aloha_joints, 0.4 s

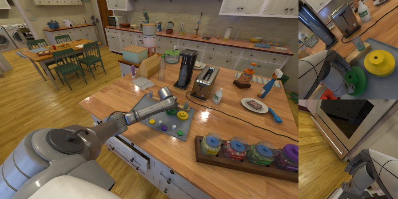R joints 0 17 -75 23 -129 44 4, -20 -318 472, 0 0 -100, -93 -37 0, 30, tips 15 28 134, 25 74 135, 6 74 135, -11 74 131. L joints 35 31 -32 80 24 -64 36, 758 284 955, 0 0 -100, -100 -1 0, 31, tips 15 -26 134, 26 -74 135, 7 -73 135, -11 -44 69. Torso joints 891. Base. Head 35 40. Camera 124 49 1599, 63 44 -65, 57 -82 0
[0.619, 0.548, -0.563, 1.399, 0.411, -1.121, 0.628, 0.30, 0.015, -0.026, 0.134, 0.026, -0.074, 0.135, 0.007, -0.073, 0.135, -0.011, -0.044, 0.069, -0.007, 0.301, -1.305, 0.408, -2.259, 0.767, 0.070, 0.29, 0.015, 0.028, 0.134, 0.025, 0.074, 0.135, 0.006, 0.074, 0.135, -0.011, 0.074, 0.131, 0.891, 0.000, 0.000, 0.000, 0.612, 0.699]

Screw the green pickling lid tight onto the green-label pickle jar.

[0.630, 0.582, -0.513, 1.530, 0.408, -1.286, 0.699, 0.15, 0.017, -0.053, 0.126, 0.024, -0.060, 0.131, 0.006, -0.060, 0.130, -0.011, -0.044, 0.065, -0.007, 0.301, -1.305, 0.408, -2.259, 0.766, 0.070, 0.29, 0.015, 0.028, 0.134, 0.025, 0.074, 0.135, 0.006, 0.074, 0.135, -0.011, 0.074, 0.131, 0.891, 0.000, 0.000, 0.000, 0.611, 0.699]
